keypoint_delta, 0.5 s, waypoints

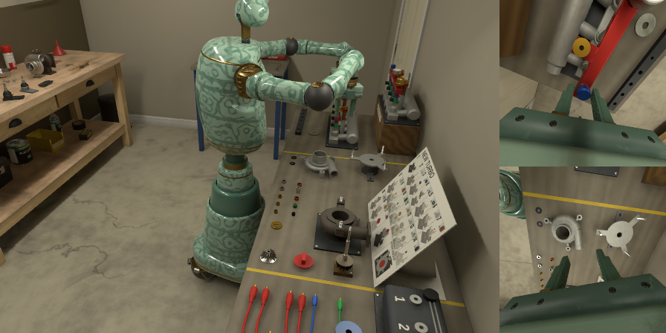R 384 590 1439, -1 100 0, 99 1 13, 50. L 486 675 1975, -1 100 0, -100 -1 -2, 32. Base. Camera 851, 0 50 86, 100 0 0

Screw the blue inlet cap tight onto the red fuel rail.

R500500500 L500499500511500468488500532 B500500500
